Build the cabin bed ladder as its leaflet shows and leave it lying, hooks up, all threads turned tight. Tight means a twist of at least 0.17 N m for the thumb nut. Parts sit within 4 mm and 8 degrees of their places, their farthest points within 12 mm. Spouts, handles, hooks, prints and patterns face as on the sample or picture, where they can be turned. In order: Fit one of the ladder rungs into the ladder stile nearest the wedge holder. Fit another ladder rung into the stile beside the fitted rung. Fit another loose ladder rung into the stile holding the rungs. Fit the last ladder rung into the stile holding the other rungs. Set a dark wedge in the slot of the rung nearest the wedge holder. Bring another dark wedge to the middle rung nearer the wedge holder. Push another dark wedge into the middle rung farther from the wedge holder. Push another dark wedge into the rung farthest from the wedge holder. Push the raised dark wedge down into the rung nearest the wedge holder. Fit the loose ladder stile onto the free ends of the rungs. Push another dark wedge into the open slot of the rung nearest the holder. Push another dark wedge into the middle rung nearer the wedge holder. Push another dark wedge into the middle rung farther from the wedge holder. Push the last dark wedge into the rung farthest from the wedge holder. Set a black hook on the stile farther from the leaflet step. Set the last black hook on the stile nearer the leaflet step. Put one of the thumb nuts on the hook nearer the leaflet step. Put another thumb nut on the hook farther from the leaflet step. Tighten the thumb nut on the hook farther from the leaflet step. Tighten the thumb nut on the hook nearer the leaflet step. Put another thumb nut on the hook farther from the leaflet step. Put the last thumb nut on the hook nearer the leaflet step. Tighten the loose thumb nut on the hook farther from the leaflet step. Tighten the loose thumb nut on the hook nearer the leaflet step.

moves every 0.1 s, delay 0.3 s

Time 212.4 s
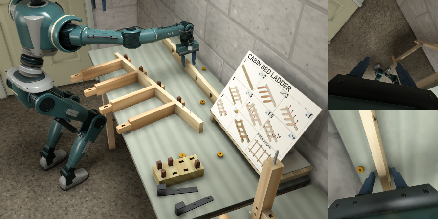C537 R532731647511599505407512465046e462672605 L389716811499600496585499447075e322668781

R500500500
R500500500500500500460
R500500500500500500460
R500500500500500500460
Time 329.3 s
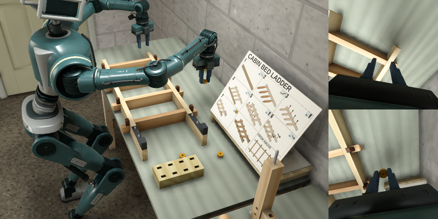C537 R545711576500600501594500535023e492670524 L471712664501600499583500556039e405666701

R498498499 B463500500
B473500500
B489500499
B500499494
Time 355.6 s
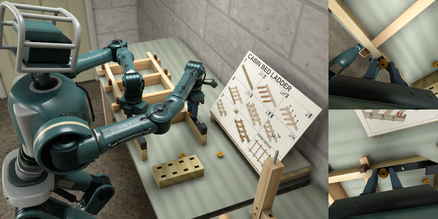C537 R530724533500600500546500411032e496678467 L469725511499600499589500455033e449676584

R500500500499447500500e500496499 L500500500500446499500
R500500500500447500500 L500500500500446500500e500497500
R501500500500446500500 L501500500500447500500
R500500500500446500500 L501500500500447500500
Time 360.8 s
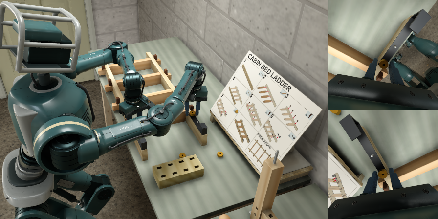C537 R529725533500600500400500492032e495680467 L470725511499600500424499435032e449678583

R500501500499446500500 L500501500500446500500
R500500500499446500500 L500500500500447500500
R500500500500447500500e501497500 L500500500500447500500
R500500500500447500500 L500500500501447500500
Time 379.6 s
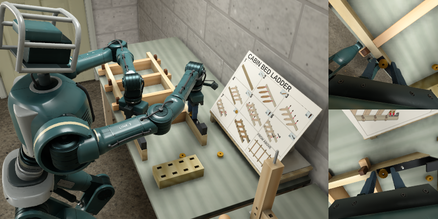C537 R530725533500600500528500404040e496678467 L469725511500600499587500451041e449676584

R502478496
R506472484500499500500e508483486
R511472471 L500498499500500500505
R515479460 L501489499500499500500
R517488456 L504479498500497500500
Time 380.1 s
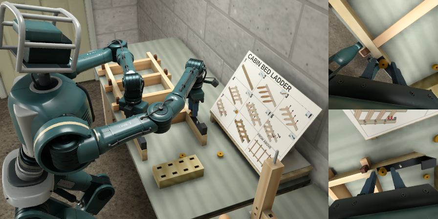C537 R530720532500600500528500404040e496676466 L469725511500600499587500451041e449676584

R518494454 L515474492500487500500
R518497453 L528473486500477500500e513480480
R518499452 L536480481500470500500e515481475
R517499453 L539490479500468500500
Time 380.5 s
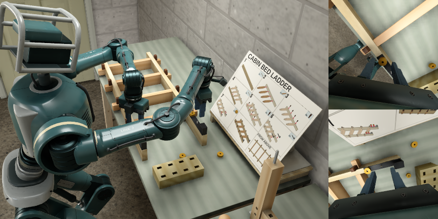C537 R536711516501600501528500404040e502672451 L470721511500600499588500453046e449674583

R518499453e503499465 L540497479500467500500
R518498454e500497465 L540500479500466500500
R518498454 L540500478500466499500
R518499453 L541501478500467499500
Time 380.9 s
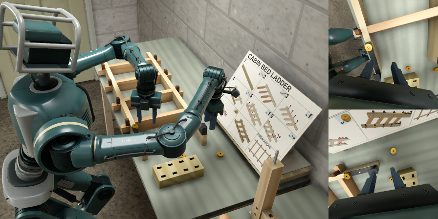C537 R544710495501600501529500404040e506673433 L485712503499600499600501493046e456667572

R518499453 L541503478500467499500
R518498454 L539505479500468499500
R517499455 L532517483500474499500
R517501457 L524530488500481500500
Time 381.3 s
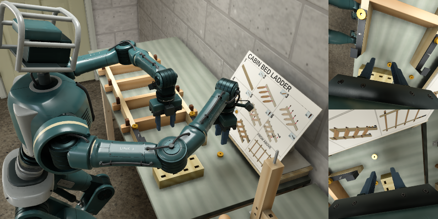C537 R552709474500600501528500404040e506673418 L503712493499600499590501544046e462665556

R513505468 L513538494500490500500
R507508481 L504540498500497499500
R503506492 L500534500e501515501
L500524500
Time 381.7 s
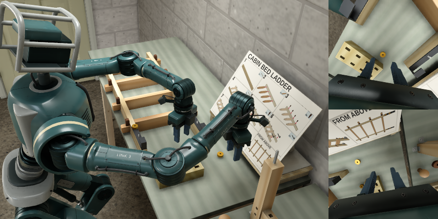C537 R560709454500600501528501404040e504673408 L517719486499600499566501576046e466669540

L500512500
R500500500
hold
hold
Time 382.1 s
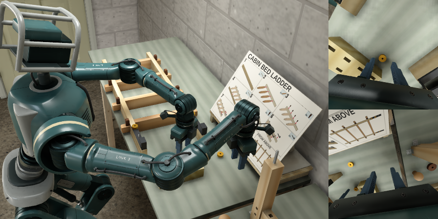C537 R562711449500600501528500404040e503674406 L518733485500600499563501577046e466676540

hold
L500507499
L499514499500501500500
L499516499
L499514499
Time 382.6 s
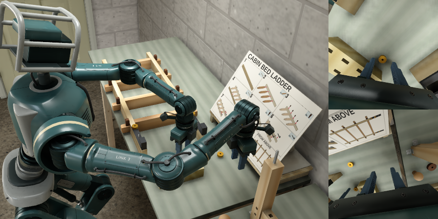C537 R562711449500600500528500404040e503674406 L518734485500600499563501577046e466676540

L500508499
hold
hold
L499500500500500500460
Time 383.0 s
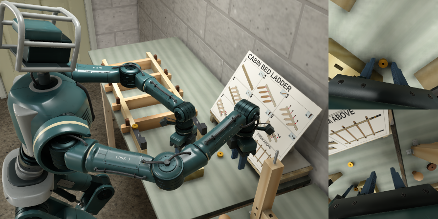C537 R562711449500600500528500404040e503674406 L518741484500600499564501577046e466680539

L500500500500500500460
L500500501500500500460
L500500500500500500467
L500500500
hold
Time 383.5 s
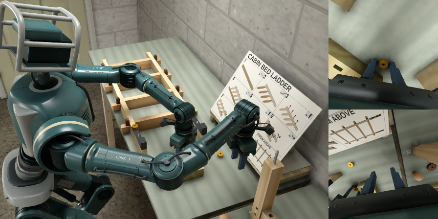C537 R562711449501600500528500404040e503674406 L518741484500600499564501577033e466680539

hold
hold
R507500490500495500505 L500490500
R514500482500489500500 L500479501
R513500489500480500500 L501467501
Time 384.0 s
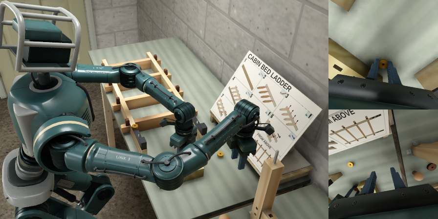C537 R562711449500600500528500404040e503674406 L518741484500600499564501577024e466680539

R508500504500470500500 L501459501e500476499
R502500518500465499500e503495513 L500455500e499475499
R496500528500464499500e503494514 L499458500e498478499
R492499536500464500500 L499467500e499482496
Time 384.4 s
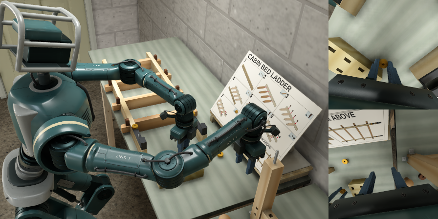C537 R567711445500600501550501414045e503674407 L518730485500600499564501577024e466676540

R489500540499465500500 L500479500
R488500541499465500500 L500490500
R487500542500465500500 L500497500
R487500543500465500500
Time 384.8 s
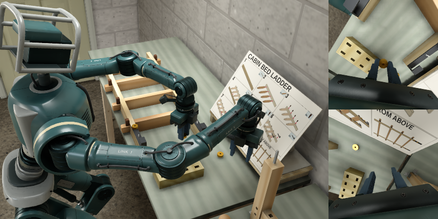C537 R565711458500600501588500453045e505672414 L518713485500600499564501577024e465666539

R487503542500465500500
R489513537500470500500
R491526530500476500500
R495537517500486500500e500514507
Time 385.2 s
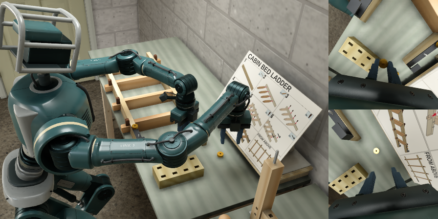C537 R559711477500600500600500506045e506672425 L518712485500600499564501577024e465665539

R498541506501495500500
R500535500
R500525499
R500513500500500500500
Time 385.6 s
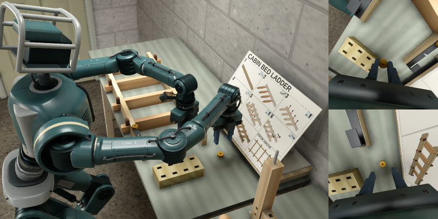C537 R556724488500600500594500535045e506676432 L518712485500600499564501577024e465665539

hold
hold
hold
hold
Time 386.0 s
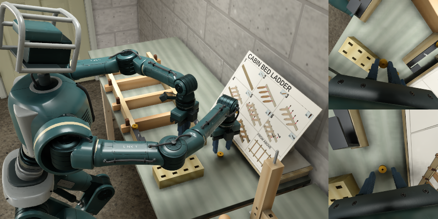C537 R556733488500600501593500536045e506682431 L518712485500600499564501577024e465665539

R499507500
R498515500500501500500
R499517500
R500513500
R499508500
hold
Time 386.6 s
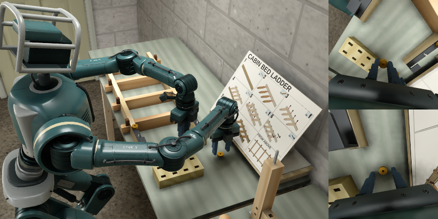C537 R555737488500600501594500535045e506684431 L518712485500600499564501577024e465665539

hold
R500500500500500500460
R500500500500500500460
R500500500500500500460
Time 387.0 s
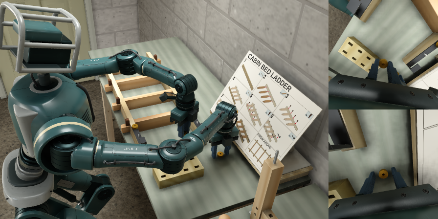C537 R555740488500600501594500535045e506686431 L518712485500600499564501577024e465665539

R500500500500500500464
hold
hold
hold
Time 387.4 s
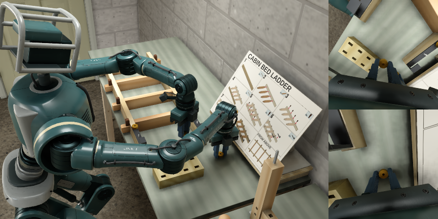C537 R555740488500600501594500535025e506686431 L518712485500600499564501577024e465665539

hold
R500488500 L496500502500496500500
R501475500 L490500504500492500500
R501462500 L484499506500488500500
R500454501500499500500 L480499506500484500500
R497452505500495500500 L478500507500483501500
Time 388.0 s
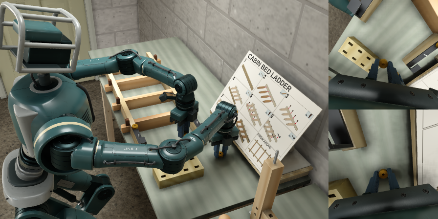C537 R555739488500600501594500535024e506685431 L517712485500600499562501578024e465665540

R494458510499491500500e499477511 L478500507500483501500
R491472514499486500500e499481512 L478500507500483500500
R488485517500483500500 L478499507500483500500
R488494519500483500500 L478500507500483501500e494495518
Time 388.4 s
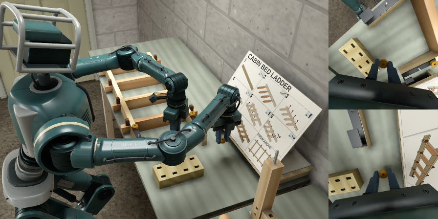C537 R555720489500600501593499538024e506676432 L509712488500600499544501590024e464665549

R489498519500483500500 L478500507500483501500
R488500519500482500500 L478500508500483500500
R488500519501482500500 L478500507500483500500
R488500519500483500500 L479500507500483501500
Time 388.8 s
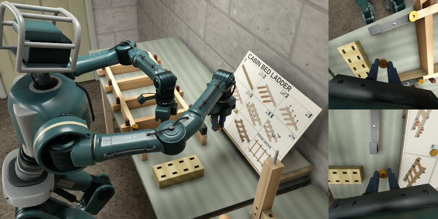C537 R550711496500600500581500558024e505671437 L499712491500600499519501598024e462663557

R488500519500483500500 L478500507500483501500
R488500518500483500500 L478499507500483500500
R488500518500482500500 L478499506500483500500
R488500519500482500500 L479501506500484501500
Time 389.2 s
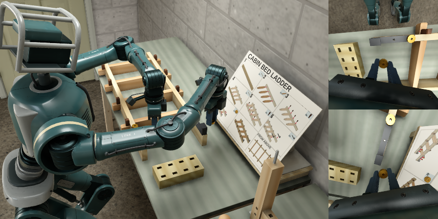C537 R545711504500600500562500578024e505671443 L489712494500600499492501600024e459662564

R488500519500483500500 L480503507500485501500
R488500518500483500500 L485506505500488500500
R489502517500484500500 L491509503500492500500
R492507513500488500500 L496507501e498499503
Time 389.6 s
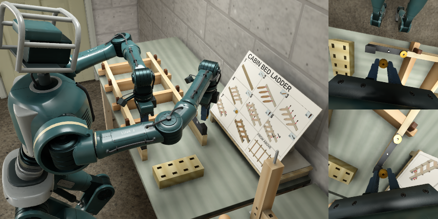C537 R540711513500600500539500592024e503671449 L479712497500600499467501594024e456661569

R495510508500493500500e498502503
R498507503501497500500
hold
R500500500500500500500
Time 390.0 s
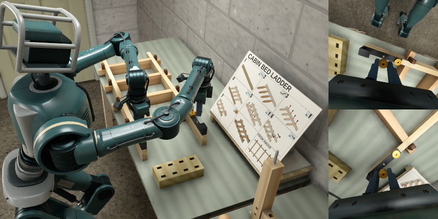C537 R535713520500600500516500599024e501672454 L474715499499600499455501589024e455662572

hold
hold
hold
hold
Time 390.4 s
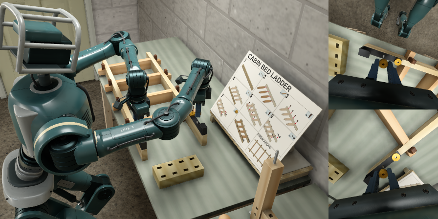C537 R534714521500600501513499599024e501672454 L474715499499600499455501589024e455661572

R500507500 L500507500
R499514500 L499514500
R499516500 L499516500
R499514500 L499514500500501499500
R500510500 L500510500
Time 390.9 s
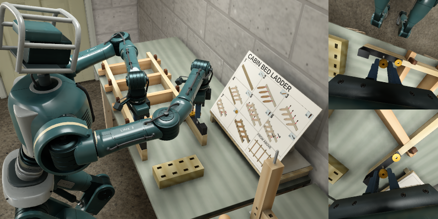C537 R534717521500600501513499599024e501673454 L474717499499600499455501590024e455662572

R500507500 L500507500500500500500
R500505500 L500505500
R500504500 L500504500
R500504500 L500504500
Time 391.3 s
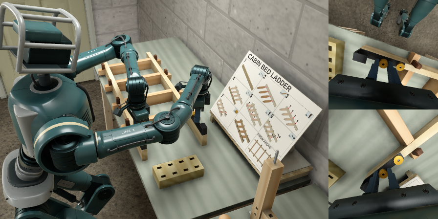C537 R534722521500600501513499599024e502676453 L474723499500600499456501590024e455665572

R500504500 L500504500
hold
hold
hold
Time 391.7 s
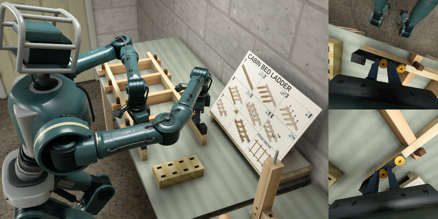C537 R534724521500600501513499599024e502677453 L474724499500600499456501590024e456666572

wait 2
R500501500500522500500 L500502500500523500500
R500501500500545500500 L500502500500545500500
R500501500500553501500e500499501 L500502500500553500500
R500501500500553501500 L500502500500554500500
R500501500500553500500 L500502500500555500500
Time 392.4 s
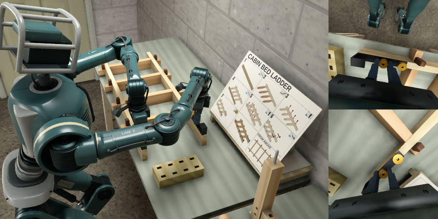C537 R534724521500600500536499593024e502678453 L474724499500600499478501598024e456667572

R500501500500553500500 L500502501500554500500e500502500
R499501500500553500500 L500502501500554500500
R499501500500553500500 L500502501500554500500
R499501500500553501500e500499500 L500502501500554500500
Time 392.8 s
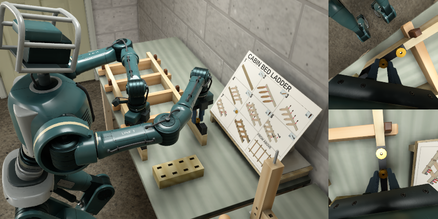C537 R534724521500600500592500538024e502678454 L474724499500600499556501583024e456670572

R499501500500553501500 L501502501500554500500
R499501500500554501500 L501502501500555499500
R499501500500553501500 L501502501500554499500
R499501500500553501500 L501502501501554500500e500501501
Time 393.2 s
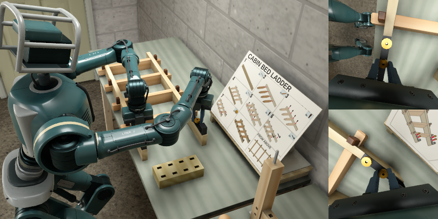C537 R534724521500600500591500459024e502678454 L474725499499600499599501515024e456671572

R499501500500553500500 L501502501500553499500
R498501500500553500500e500502499 L501502501500554499500
R498501500500553501500 L502502501500555499500
R498501500500553501500 L502502501500554499500
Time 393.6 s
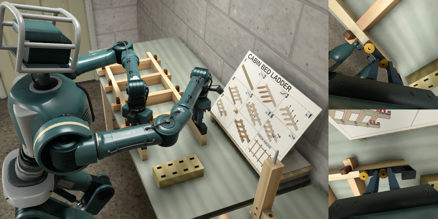C537 R534724521500600500532500405024e501679454 L474725499499600499579500438024e456672572

R498501501500553501500e499501499 L502502501500553499500
R498501501500553501500 L502502501500554499500
R499501501500553500500 L502502500500555499500
R499501501500553500500 L502502500500554499500e500501500
